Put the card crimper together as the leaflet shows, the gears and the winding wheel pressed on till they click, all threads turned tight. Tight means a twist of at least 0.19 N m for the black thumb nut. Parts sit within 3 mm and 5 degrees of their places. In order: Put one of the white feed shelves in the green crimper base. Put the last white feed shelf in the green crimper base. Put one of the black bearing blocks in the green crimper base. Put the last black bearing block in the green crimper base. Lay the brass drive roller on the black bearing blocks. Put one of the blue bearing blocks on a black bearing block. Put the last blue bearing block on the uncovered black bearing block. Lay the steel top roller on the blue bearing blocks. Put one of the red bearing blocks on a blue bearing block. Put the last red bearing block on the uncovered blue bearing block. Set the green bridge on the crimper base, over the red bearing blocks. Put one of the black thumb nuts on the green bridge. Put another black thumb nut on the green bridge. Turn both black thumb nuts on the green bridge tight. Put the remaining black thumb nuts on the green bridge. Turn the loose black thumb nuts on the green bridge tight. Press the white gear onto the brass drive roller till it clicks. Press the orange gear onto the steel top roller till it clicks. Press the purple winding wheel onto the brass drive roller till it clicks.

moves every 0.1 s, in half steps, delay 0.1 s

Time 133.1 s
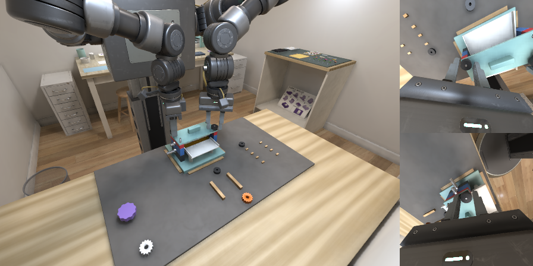C536 R481595381499600500460500592033e443499343 L517595388500600500400500494033e560488414

R500500500501364498500 L502502501500364500500
R500500500501360498500 L500500500500360500500e509514500
R498500499500362500500 L500500500500362500500
R498498499498360499500e504486506 L498500499500360500500
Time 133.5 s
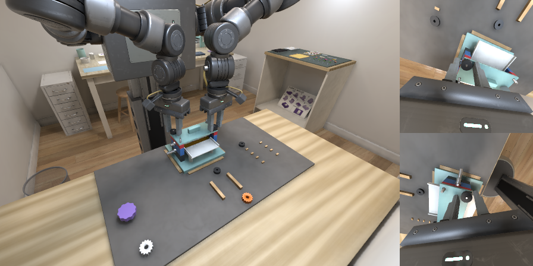C536 R481595381500600500404500527033e443497343 L518595388500600500441500419033e562491414

R500498500500360500500 L500500500500360500500
R502500501500360500500e503482508 L500500500500360500500e507512499
R500500500500362500500 L500500500500362500500
R500500500500360500500 L500500500500360500500
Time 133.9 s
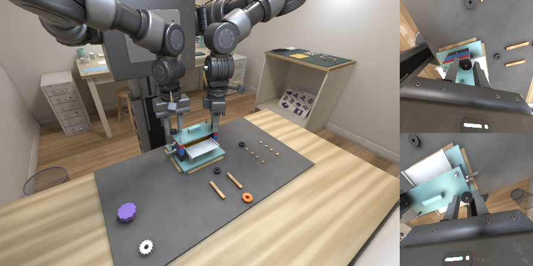C536 R482595381500600500413500451033e443495344 L518595388500600500516500401033e563494414

R497500501500360500500 L499500502500360500500e509518500
R500500500500360500500 L499500502500360500500
R500500500500376500467e502486505 L500500500500376500467
R500500500500458500500 L500500500500458500500
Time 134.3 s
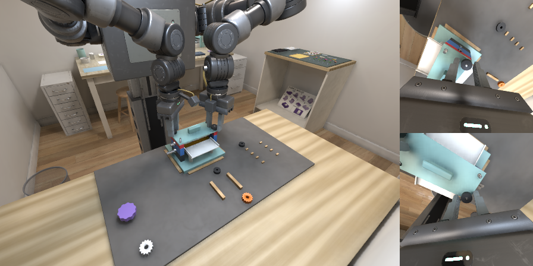C536 R482595381500600500493500400033e444492346 L518595388500600500591500459033e565498414

R500500500500554500500 L500500500500554500500e497490501
R499498502501620498500 L500500500500620500500
R499498502501638498500e496508496 L500500500500638500500
R499498502500638500500 L500498500500638500500e491480500
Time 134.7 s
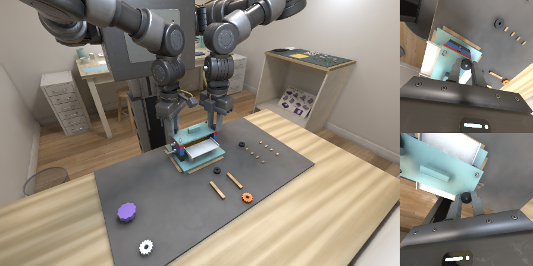C536 R481595381500600500444500417023e444493345 L518595388500600500559500419024e564496414

R501498503500640500500 L500498500500640500500
R501498503500640500500 L500498500500640500500
R501498503500640500500 L500498500500640500500e489482499
R501498503500640500500 L500498500500640500500
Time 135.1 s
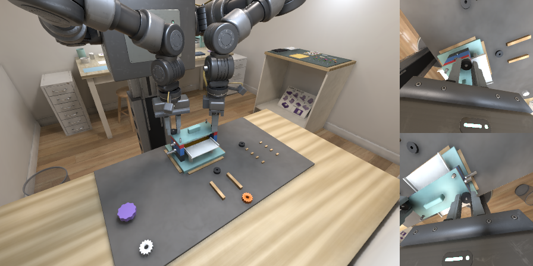C536 R481595380500600500400500492023e443496344 L518595388500600500473500404024e563493414

R501498503500638500500e496510494 L500498500500640500500
R501498503500640500500 L500498500500640500500
R501498503500638500500e497508496 L500498500498638499500e486480497
R501498503500640500500 L500498500498640499500
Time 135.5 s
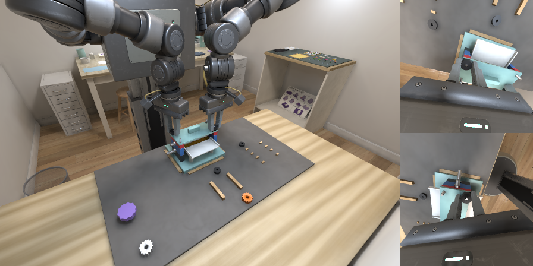C536 R481595381500600499432500573023e443498343 L518595388499600500408500461024e561490414

R504498502501632498500 L500498500498632499500
R504498502501590498500 L500498500498590499500
R504498502501542498500
L500498500498510499500
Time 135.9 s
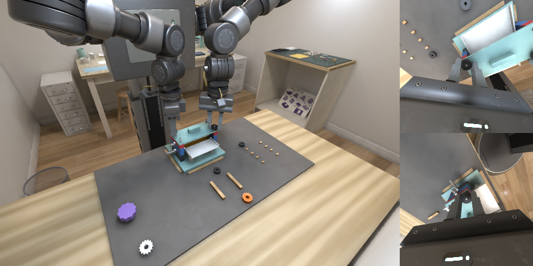C536 R481595381500600500487500599023e443500342 L518595388500600500402500521024e560488414

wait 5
L500496500
hold
hold
R504498502501450498510e500488504 L500496500500450500510e497498501
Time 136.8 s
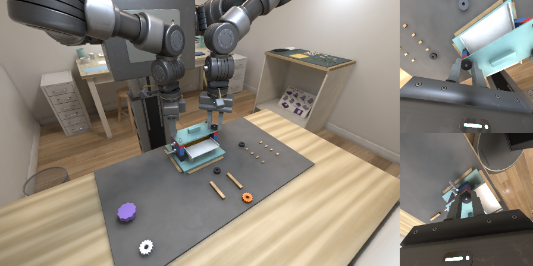C536 R481595381500600500488500599023e442500342 L518595388500600500403500522024e560488414

R504498502501400498500 L500496500500400500509
R504498502500364500500 L500496500500366500500
R500500500500360500500 L500498500500362500500
R500500500500360500500e502486505 L500502500500362500500e507514499
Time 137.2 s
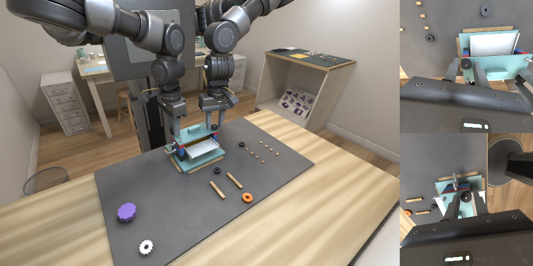C536 R482595381500600500432500574033e443498343 L518595388500600500408499462033e561489414

R498500499500362500500 L500502500500362500500
R498498499500360500500 L499500502500360500500
R499500502500360500500e501486503 L499498502502360501500
R500500500500362500500 L500500500502360501500
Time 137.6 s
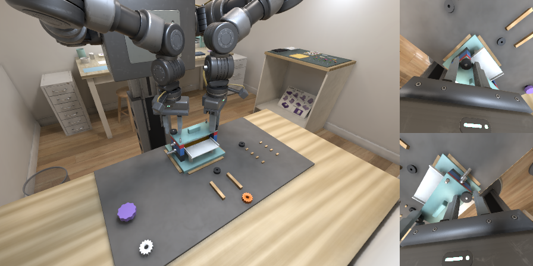C536 R481595381500600500402500482033e443495344 L517595388500600499483499401033e563493414

R500500500500362500500 L500500500500360500500e507514499
R500500500500362500500 L500500500500362500500
R500498500500360500500e504484506 L500498500500362500500e504510500
R500500500500360500500 L500500500502362501500
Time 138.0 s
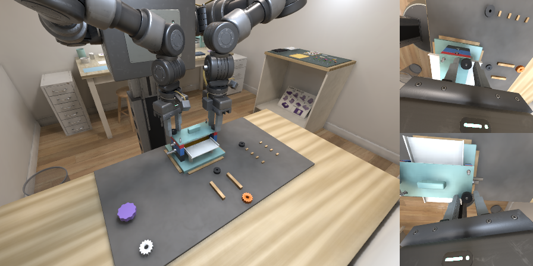C536 R481595381500600500443500418033e444494345 L518595388500600499558500418033e564495414

R502498501500378500467 L500500500500378500467
R500500500500460500500 L500502500500460500500e500502500
R500500500500556500500e496502496 L500500500500554500500
R499500502501620498500 L499500502500620500500
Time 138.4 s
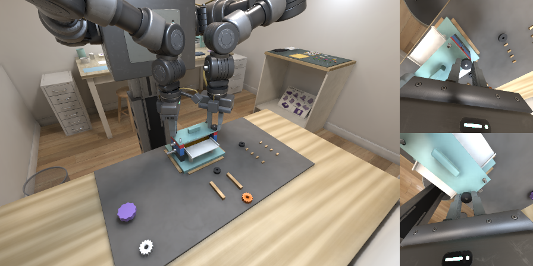C536 R481595381500600500494500400024e444492346 L518595388500600500591500459024e565498414

R499500502501638498500 L500500500500638500500
R499500502501640498500e496508496 L500498500500640500500
R501500503500640500500 L500498500500640500500
R501500503500638500500 L500498500498638499500e491480500
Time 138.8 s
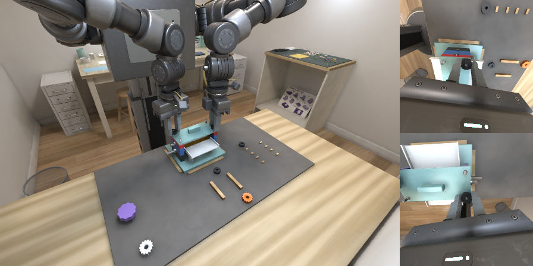C536 R481595380500600500414500449024e444494345 L518595388500600500517500402024e564495414

R501500503501640498500 L500498500498640499500
R501500503501638498500 L500498500498638499500e489480499
R501500503500638500500 L500498500498638499500
R501500503501640498500 L500498500498638499500e487478500
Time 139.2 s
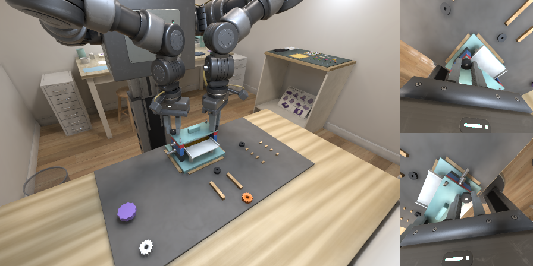C536 R481595380500600500403500525024e443496344 L518595388500600500443500418024e562492414

R501500503501640498500 L500498500498640499500
R503500504501640498500e497508496 L500498500500640500500
R504498502500622500510 L500498500500622500510
R504498502500540500509 L500498500500540500500
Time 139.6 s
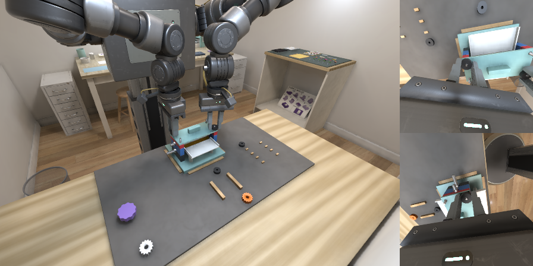C536 R481595381500600500459500591024e442499343 L518595388500600500400500493024e560489414

R504498502501446498500 L500498500500446500500e502502501
R500500500501382498500 L500500500500382500500
R498500499500362500500 L500500500500362500500
R498500499498362499500e505486507 L500500500500362500500e511516501
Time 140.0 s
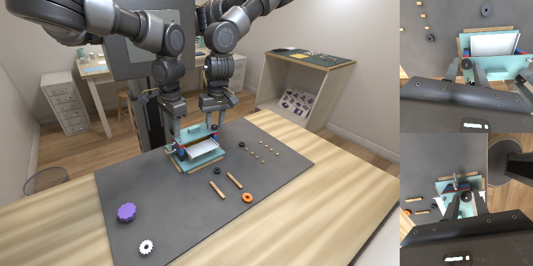C536 R482595381500600501433500574034e442498343 L518595388500600500407500462034e560489414

R500500500498360499500 L500500500500360500500
R500500500500360500500 L500500500500360500500
R501500503500360500500e504488506 L500500500500360500500e509516500
R500500500500362500500 L500500500500360500500
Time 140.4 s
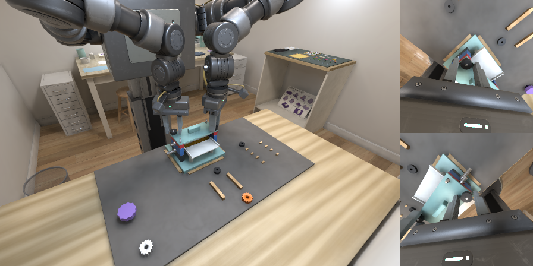C536 R481595381500600500400500493033e443496344 L518595388500600500472500404034e562492414

R500500500500362500500 L499500502500360500500
R500498500500362500500e504486506 L499500502500362500500e508514502
R500498500500360500500 L500500500500362500500
R500500500500360500500 L500500500500360500500
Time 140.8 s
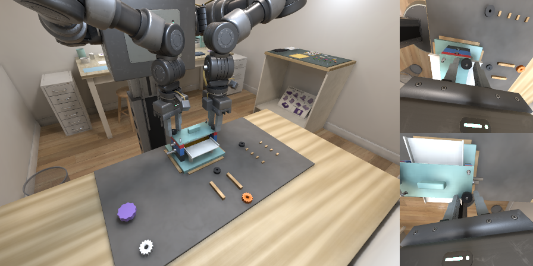C536 R482595381500600500443500418033e444494345 L518595388500600500558500418034e564495414

R499500502500378500467e504488506 L500500500500378500466e506514501
R500500500500460500500 L500500500500460500500
R500500500500554500500 L500500500500554500500
R499500502500620500500 L500500500500620500500e496486500
